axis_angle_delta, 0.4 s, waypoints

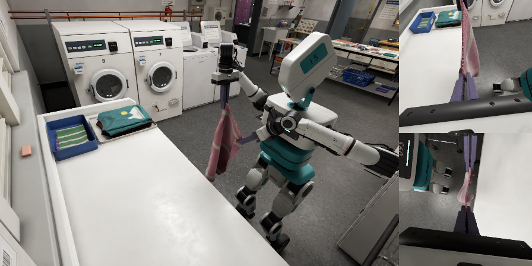R 420 -167 1264, -1 12 -99, 100 4 -1, 3. L 411 -8 1151, 16 -64 -75, -98 -21 -3, 7. Base. Camera 1037 528 1731, -47 -68 -57, -84 53 6

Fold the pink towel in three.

right position: 0.0 0.0 0.0; rotation: -0.04 0.35 0.94 0.1; gripper: 0.0
left position: 0.2 -3.5 -3.9; rotation: -0.95 -0.17 0.26 14.1; gripper: 0.7
base: 0.0 0.0 0.0
